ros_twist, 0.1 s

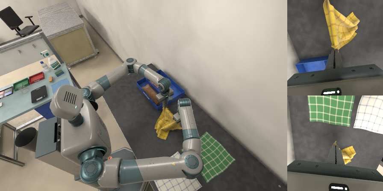R 635 -63 153, 1 0 -100, -98 -18 -1, 2. L 600 137 155, 0 0 -100, -98 -18 0, 3. Base. Camera 320 -497 1150, 12 63 -77, 93 -35 -13

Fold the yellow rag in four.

right_twist: {linear: {x: 0.029, y: -0.008, z: -0.032}, angular: {x: 0.00, y: 0.00, z: 0.00}}
right_gripper: {position: 0.000}
left_twist: {linear: {x: 0.032, y: 0.004, z: -0.031}, angular: {x: 0.00, y: 0.00, z: 0.00}}
left_gripper: {position: 0.005}
cmd_vel: {linear: {x: 0.000, y: 0.000}, angular: {z: 0.00}}
